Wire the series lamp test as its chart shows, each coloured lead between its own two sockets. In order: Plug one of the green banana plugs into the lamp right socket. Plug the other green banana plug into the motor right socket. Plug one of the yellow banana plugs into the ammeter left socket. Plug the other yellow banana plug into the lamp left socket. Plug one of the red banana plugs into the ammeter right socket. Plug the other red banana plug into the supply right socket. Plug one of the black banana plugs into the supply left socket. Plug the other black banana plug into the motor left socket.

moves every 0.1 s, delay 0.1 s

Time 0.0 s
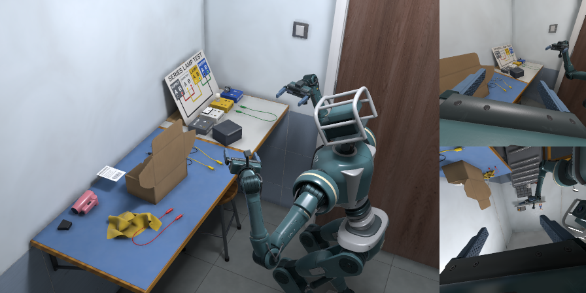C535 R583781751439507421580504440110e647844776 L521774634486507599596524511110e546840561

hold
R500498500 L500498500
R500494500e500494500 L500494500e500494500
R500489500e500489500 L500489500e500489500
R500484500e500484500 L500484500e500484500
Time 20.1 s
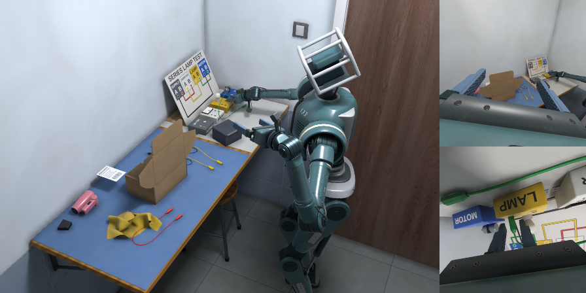C535 R517845868435547560432500426028e621804806 L526725610441507580579524556110e583791557

R514492491496512499500
R514494492495515499500
R515494494494516499500
R515496496493517499500
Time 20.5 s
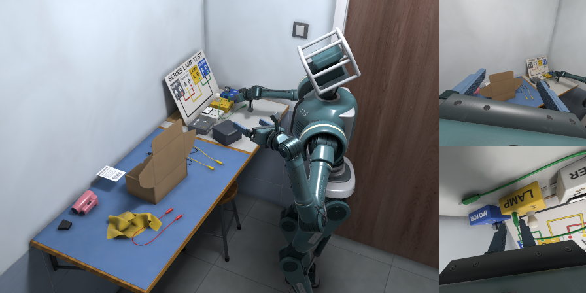C535 R523842864447552567420496440028e623807804 L526725610441507580579524556110e583791557

R511498499493518498500
R505500500494518498500e480511494
R503501501494517498500e477510493
R503502500494517498500
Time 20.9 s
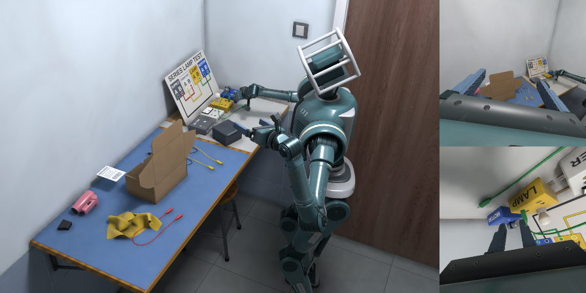C535 R527841863467560573407493463028e616811801 L526725610441507580579524556110e583791557

R504501501494517499500
R504502500493517499500
R504501499493517498500
R504501499494517498500
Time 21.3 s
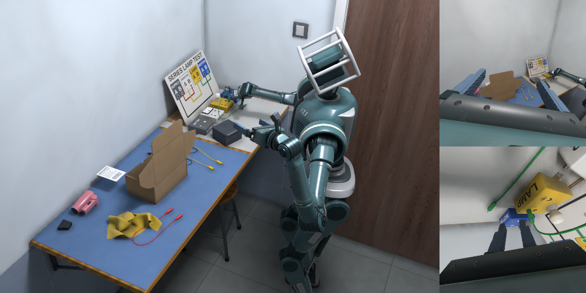C535 R529842864486568572401493488028e606812800 L526725610441507580579524556110e583791557

R507501499494518499500
R510502498494518499500
R510505499494517498500
R507509501494516498500
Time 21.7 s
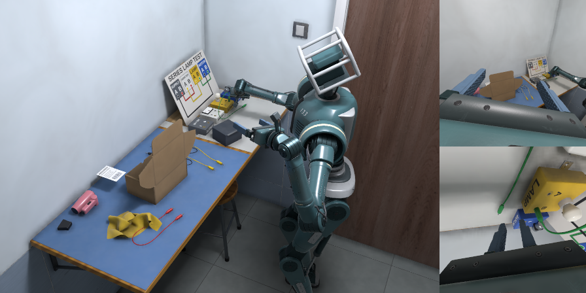C535 R532843863506574567401495515028e597812798 L526725610441507580579524556110e583791557

R505512502494515499500
R504512502495513499500
R503509501496510499500
R502505500498506499500
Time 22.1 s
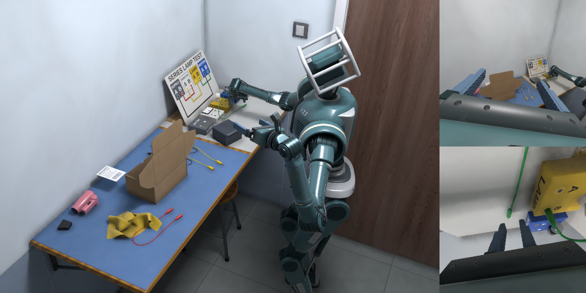C535 R534848864521579557406499535028e588810796 L526725610441507580579524556110e583791557

R501502500
hold
hold
R503511507500501500500
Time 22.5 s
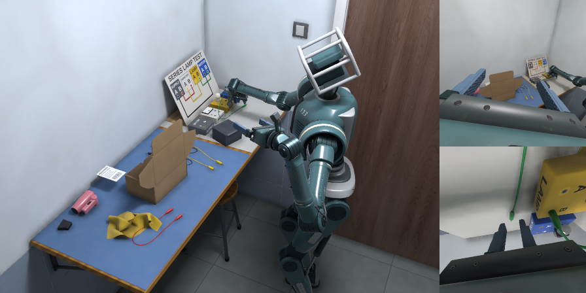C535 R535848864523580556408500539028e587809796 L526725610441507580579524556110e583791557

R506522512
R506524513500501500500
R505519512
R504513509
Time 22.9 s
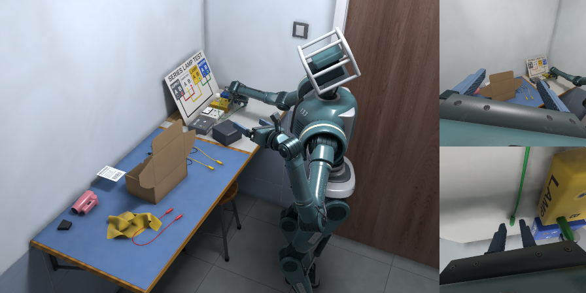C535 R537856868524580555408500540028e585809796 L526725610441507580579524556110e583791557

R503508506
R501504503
R500502502
hold
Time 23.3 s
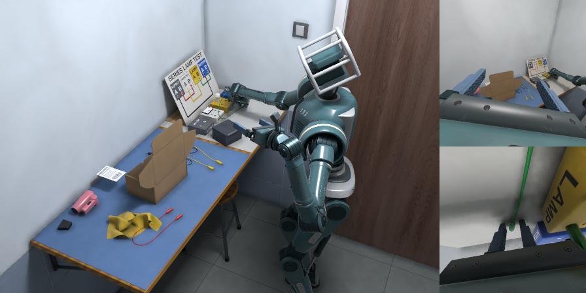C535 R537859870524580555408500540028e585808796 L526725610441507580579524556110e583791557

R501502501
R501502501500500500472
hold
hold
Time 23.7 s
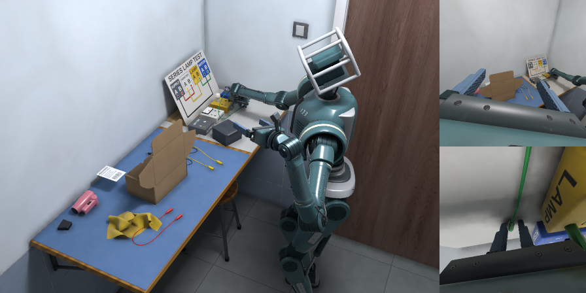C535 R537859871524580556408500540014e585808796 L526725610441507580579524556110e583791557

hold
hold
hold
R501496500
R501490500499501501500
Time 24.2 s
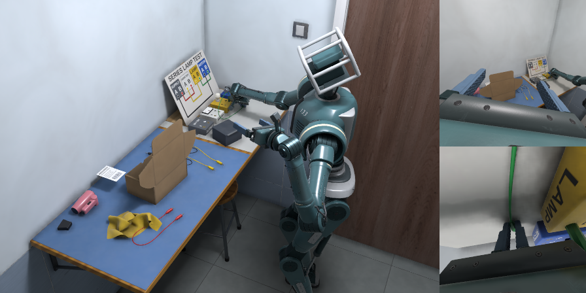C535 R537859871524580556408500540011e585808796 L526725610441507580579524556110e583791557

R500480500499503504500
R499475501500506506500
R498475507499509509500
R497480511499511512500
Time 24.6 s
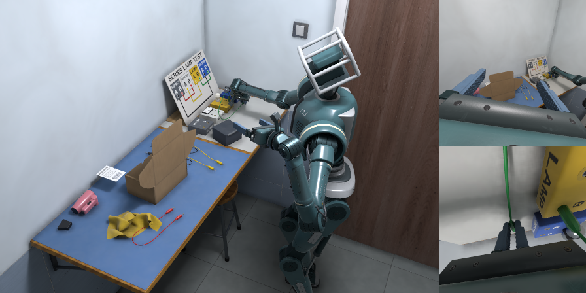C535 R537851871522582554411494545011e586806798 L526725610441507580579524556110e583791557

R497483514499512514500
R497487514499512514500
R497491511499512514500
R497495506499512514500
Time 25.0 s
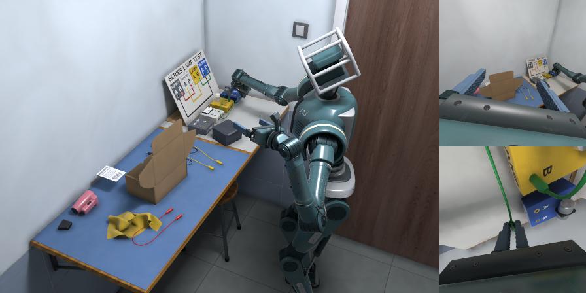C535 R536844877514586549423479560011e584802800 L526725610441507580579524556110e583791557

R498496504499512514500
R498496504499512514500
R498497505499513514500
R497497505499513514500
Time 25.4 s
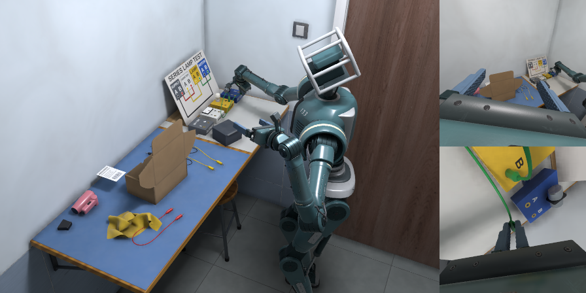C535 R535842879504589545441465573011e585803800 L526725610441507580579524556110e583791557

R497497505499512514500
R498496505499512514500
R498496505499512515500e500506497
R497496505499512514500
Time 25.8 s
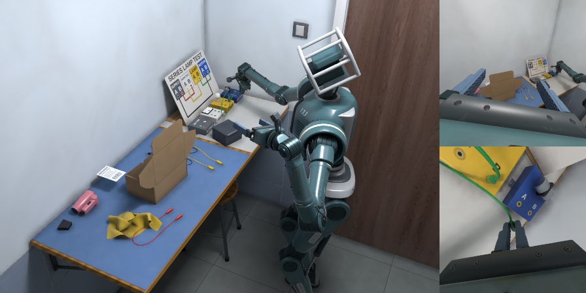C535 R534841881492589544468456584011e586804800 L526725610441507580579524556110e583791557

R497497505499513514500
R497496506499513514500
R498497506499512514500
R498496506499512514500
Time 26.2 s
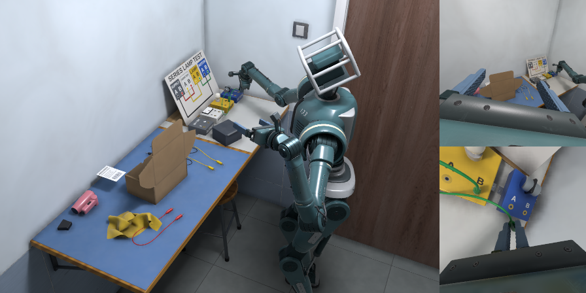C535 R533839883483588545490453588011e586805799 L526725610441507580579524556110e583791557

R498496506499512514500
R497495506499512514500
R497496506499513514500
R498496506499513514500
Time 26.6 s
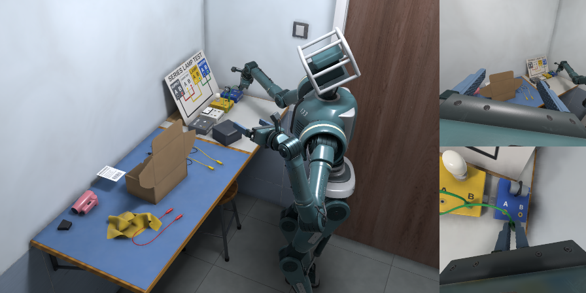C535 R532837886473584547516456588011e586807797 L526725610441507580579524556110e583791557

R498496507499512514500
R498496507499512514500
R498496507499512514500
R498496507499513514500
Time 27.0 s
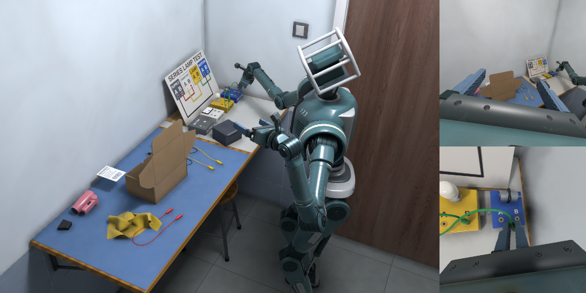C535 R531836889465578551541463584011e585809796 L526725610441507580579524556110e583791557

R498496507499513514500
R498497507499512514500
R498496509500512514500
R498495512500512514500
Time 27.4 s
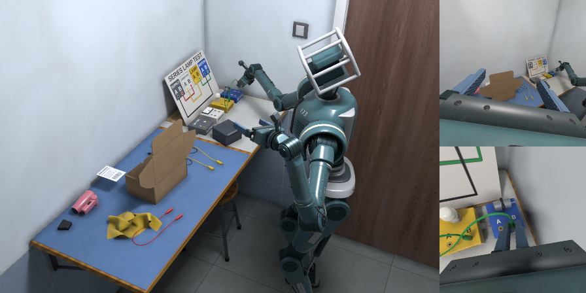C535 R530834892459571557562475575011e584810793 L526725610441507580579524556110e583791557

R498498514499512514500
R498503514499512514500
R499510509499512513500
R499515503499510511500
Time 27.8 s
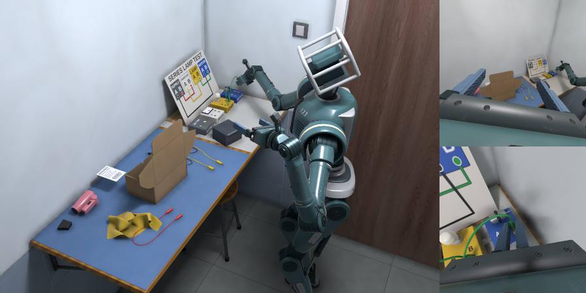C535 R529834898456563564578491562011e582810793 L526725610441507580579524556110e583791557

R500514501499507508500
R500508501500504505500
hold
hold
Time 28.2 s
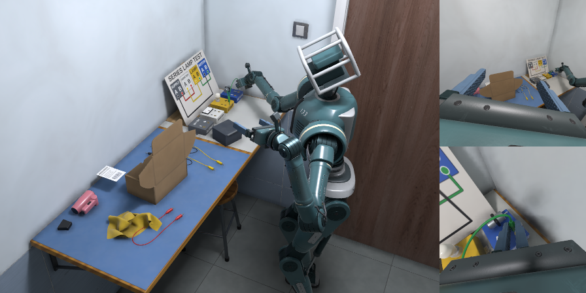C535 R529839898456559567584500555011e581811791 L526725610441507580579524556110e583791557

hold
R500500500
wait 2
R501502500501500501500
R502504501503500502500
R501505501
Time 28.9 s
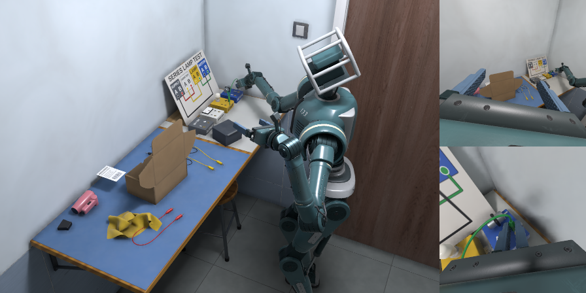C535 R530840898455558568584500555011e582812790 L526725610441507580579524556110e583791557

R501505500
R500506500
R500507500
R500508500
